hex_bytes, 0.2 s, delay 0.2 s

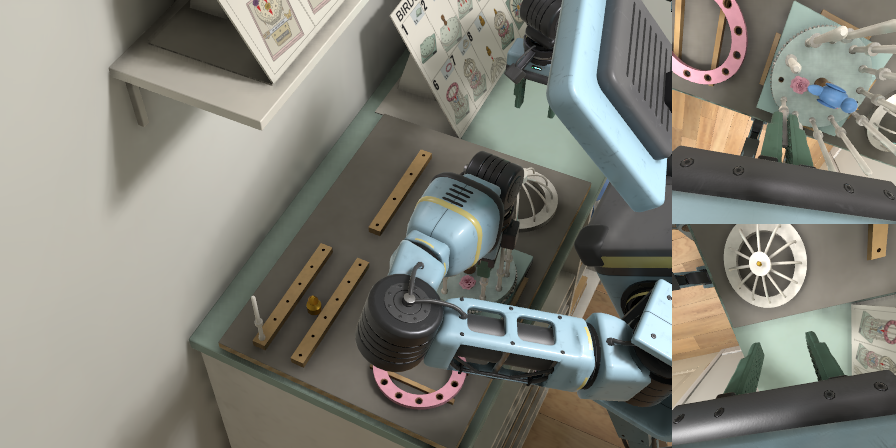R 283 1217 1273, 0 100 0, -88 0 48, 52. L 162 1261 948, 0 100 0, 34 0 94, 6. Base. Camera 2196, -5 77 64, 100 6 0

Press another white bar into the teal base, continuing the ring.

80080080080080080087E800800800800800800D87800800800
